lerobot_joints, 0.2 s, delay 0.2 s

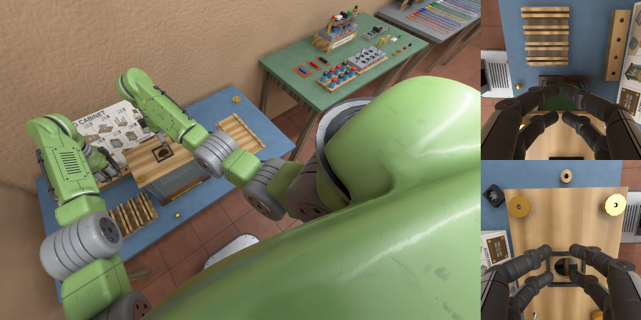R joints -17 30 37 41 128 137 -35, 599 -27 1064, 1 -1 -100, -100 -2 -1, 20, tips 19 -18 147, 18 18 147, -18 18 147, -18 -18 147. L joints 0 9 72 19 137 124 -43, 574 201 1047, 1 -1 -100, 100 0 1, 3, tips 19 10 146, 18 -10 147, -18 -10 147, -18 9 146. Torso joints 848. Base. Camera 67 -24 1677, 40 -27 -87, -56 -83 0
{"right_j1.pos": -17.2, "right_j2.pos": 29.8, "right_j3.pos": 36.6, "right_j4.pos": 40.7, "right_j5.pos": 128.2, "right_j6.pos": 136.7, "right_j7.pos": -35.4, "right_grip.pos": 16, "right_thumb_x.pos": 18.5, "right_thumb_y.pos": -17.9, "right_thumb_z.pos": 146.6, "right_index_x.pos": 18.4, "right_index_y.pos": 17.9, "right_index_z.pos": 146.8, "right_middle_x.pos": -18.4, "right_middle_y.pos": 18.1, "right_middle_z.pos": 146.5, "right_ring_x.pos": -18.4, "right_ring_y.pos": -17.5, "right_ring_z.pos": 146.7, "left_j1.pos": -0.4, "left_j2.pos": 8.6, "left_j3.pos": 72.2, "left_j4.pos": 19.3, "left_j5.pos": 136.7, "left_j6.pos": 124.2, "left_j7.pos": -43.0, "left_grip.pos": 3, "left_thumb_x.pos": 18.7, "left_thumb_y.pos": 9.7, "left_thumb_z.pos": 146.4, "left_index_x.pos": 18.4, "left_index_y.pos": -9.8, "left_index_z.pos": 146.7, "left_middle_x.pos": -18.4, "left_middle_y.pos": -9.9, "left_middle_z.pos": 146.6, "left_ring_x.pos": -18.4, "left_ring_y.pos": 9.3, "left_ring_z.pos": 146.4, "t1.pos": 847.6, "forward.pos": 0.0, "left.pos": 0.0, "turn_left.pos": 0.0}

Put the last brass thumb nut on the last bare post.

{"right_j1.pos": -17.6, "right_j2.pos": 28.1, "right_j3.pos": 38.5, "right_j4.pos": 41.5, "right_j5.pos": 127.0, "right_j6.pos": 138.2, "right_j7.pos": -36.1, "right_grip.pos": 16, "right_thumb_x.pos": 18.5, "right_thumb_y.pos": -18.0, "right_thumb_z.pos": 146.6, "right_index_x.pos": 18.4, "right_index_y.pos": 18.0, "right_index_z.pos": 147.0, "right_middle_x.pos": -18.4, "right_middle_y.pos": 18.3, "right_middle_z.pos": 147.0, "right_ring_x.pos": -18.4, "right_ring_y.pos": -18.0, "right_ring_z.pos": 147.0, "left_j1.pos": -0.3, "left_j2.pos": 6.9, "left_j3.pos": 74.1, "left_j4.pos": 19.8, "left_j5.pos": 136.2, "left_j6.pos": 124.9, "left_j7.pos": -43.6, "left_grip.pos": 3, "left_thumb_x.pos": 18.8, "left_thumb_y.pos": 10.0, "left_thumb_z.pos": 146.4, "left_index_x.pos": 18.4, "left_index_y.pos": -10.1, "left_index_z.pos": 146.9, "left_middle_x.pos": -18.4, "left_middle_y.pos": -10.2, "left_middle_z.pos": 146.7, "left_ring_x.pos": -18.4, "left_ring_y.pos": 9.9, "left_ring_z.pos": 146.4, "t1.pos": 847.5, "forward.pos": 3.3, "left.pos": -1.6, "turn_left.pos": -0.1}
